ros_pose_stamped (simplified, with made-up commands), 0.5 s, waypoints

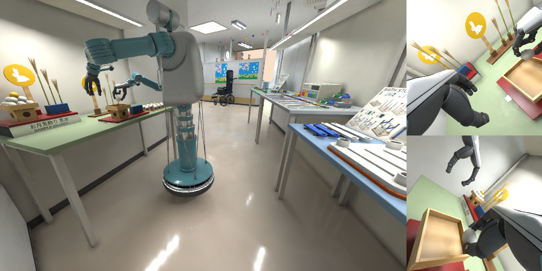R 511 -14 897, 29 17 -94, 78 53 34, 18, tips 15 24 124, 15 70 125, 7 44 63. L 535 187 952, 0 -1 -100, -94 35 0, 56, tips 15 -11 124, 21 -82 125, 4 -82 125. Base. Camera -155 1148 1036, 1 -93 -37, -100 -1 -1
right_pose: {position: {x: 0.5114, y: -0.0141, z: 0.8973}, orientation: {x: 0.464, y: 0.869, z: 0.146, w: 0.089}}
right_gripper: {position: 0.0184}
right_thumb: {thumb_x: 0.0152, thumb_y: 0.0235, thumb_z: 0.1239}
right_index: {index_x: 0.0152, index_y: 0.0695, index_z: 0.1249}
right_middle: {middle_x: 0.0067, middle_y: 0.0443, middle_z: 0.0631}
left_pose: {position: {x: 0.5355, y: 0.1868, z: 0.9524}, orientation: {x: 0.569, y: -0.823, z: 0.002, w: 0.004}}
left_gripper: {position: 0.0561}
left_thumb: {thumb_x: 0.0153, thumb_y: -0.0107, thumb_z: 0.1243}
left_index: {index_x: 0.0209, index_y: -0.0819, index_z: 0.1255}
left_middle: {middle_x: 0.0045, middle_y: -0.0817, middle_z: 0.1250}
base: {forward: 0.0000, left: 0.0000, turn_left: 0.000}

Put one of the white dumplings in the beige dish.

right_pose: {position: {x: 0.5458, y: 0.0496, z: 0.8778}, orientation: {x: 0.526, y: 0.825, z: 0.174, w: 0.109}}
right_gripper: {position: 0.0029}
right_thumb: {thumb_x: 0.0153, thumb_y: 0.0327, thumb_z: 0.1220}
right_index: {index_x: 0.0160, index_y: 0.0610, index_z: 0.1230}
right_middle: {middle_x: 0.0068, middle_y: 0.0443, middle_z: 0.0630}
left_pose: {position: {x: 0.5355, y: 0.1868, z: 0.9523}, orientation: {x: 0.569, y: -0.823, z: 0.003, w: 0.004}}
left_gripper: {position: 0.0565}
left_thumb: {thumb_x: 0.0154, thumb_y: -0.0102, thumb_z: 0.1242}
left_index: {index_x: 0.0209, index_y: -0.0817, index_z: 0.1255}
left_middle: {middle_x: 0.0045, middle_y: -0.0816, middle_z: 0.1249}
base: {forward: 0.0000, left: 0.0002, turn_left: 0.000}
